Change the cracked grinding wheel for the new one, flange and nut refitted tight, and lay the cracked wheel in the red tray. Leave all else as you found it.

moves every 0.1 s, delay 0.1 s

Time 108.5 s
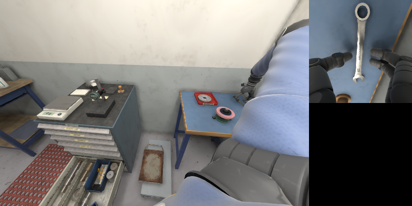C538 R707654447504600499600496499042t500468659i515532660m485534662e634512363 E468538

R499500498t500494508m500495500
R499502498t500501502i500493498m500493498
R499504498t500505498i500499500m500497500
R500505498t500508493i500499499m500500499
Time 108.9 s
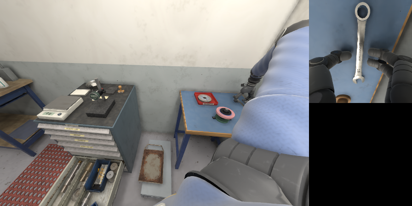C538 R707655447504600499600496499038t500466663i515526660m485527660e634513363 E468538

R499505499t500503498i500502501m500502501
R499505499
R499504499
hold
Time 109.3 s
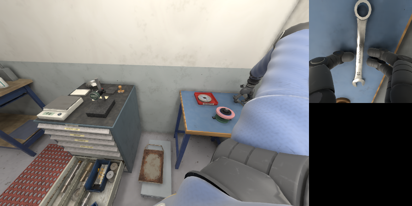C538 R707657447504600499600496499031t500473657i515526660m485527660e634515364 E468538

Rt500498502
Rm500499500
Rt500498503
Rt500502502i500497500m500496500
R499499498t500503502i500496500m500495500
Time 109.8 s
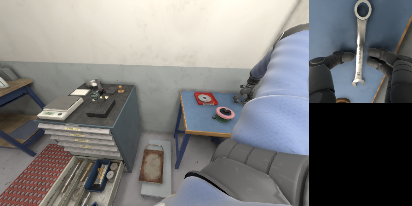C538 R707658447504600499600496499030t500473657i515526660m485526660e635516364 E468538

R500495498i500496501
R500495498t500503501i500496500m500495500
R499496498500499499500t500503500i500495500m500495500
Rt500503500i500495500m500495500
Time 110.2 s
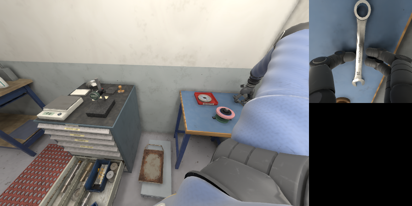C538 R707657447504600499600496499022t500477658i515521660m485521660e634515363 E468538

R498497498501500500500t500503500i500495500m500495500
R499497498t500504500i500495500m500495500
R500498499500500500500t500499500i500495500m500495500
Rt500500499i500500499m500501500
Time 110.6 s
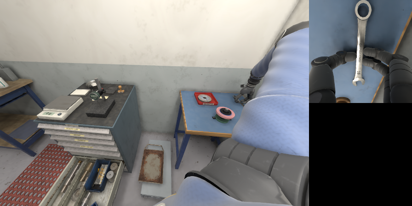C538 R707656447504600500600496500013t500480659i515515660m485515660e635514363 E468538

Rt500503498i500499499m500499499
Rt500505498i500499499m500499499
R499498498t500504499i500498500m500498499
Rm500497499
R499498498i500497499
R499495498
